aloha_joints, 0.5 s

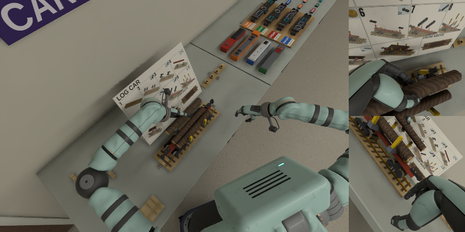R joints 50 98 -39 127 99 -41 20, 475 -251 930, 12 11 -99, 74 65 17, 25, tips 13 13 104, 12 66 106, 6 36 62. L joints 100 56 -71 96 126 -74 140, 551 16 1006, -20 -86 -47, -52 -31 79, 21, tips 13 -22 104, 19 -55 105, 6 -56 104. Torso joints 172. Base. Camera 175 164 1711, 48 -14 -87, -35 -94 -4
[1.747, 0.984, -1.232, 1.669, 2.191, -1.287, 2.445, 0.25, 0.013, -0.022, 0.104, 0.019, -0.055, 0.105, 0.006, -0.056, 0.104, 0.868, 1.704, -0.676, 2.222, 1.733, -0.717, 0.341, 0.31, 0.013, 0.013, 0.104, 0.012, 0.066, 0.106, 0.006, 0.036, 0.062, 0.172, 0.000, 0.000, 0.000]

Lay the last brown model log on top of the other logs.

[1.663, 0.997, -1.230, 1.730, 2.064, -1.166, 2.435, 0.06, 0.014, -0.035, 0.101, 0.018, -0.048, 0.103, 0.005, -0.050, 0.102, 0.868, 1.705, -0.676, 2.221, 1.734, -0.716, 0.339, 0.31, 0.012, 0.013, 0.104, 0.012, 0.066, 0.105, 0.006, 0.036, 0.062, 0.172, 0.000, 0.000, 0.000]
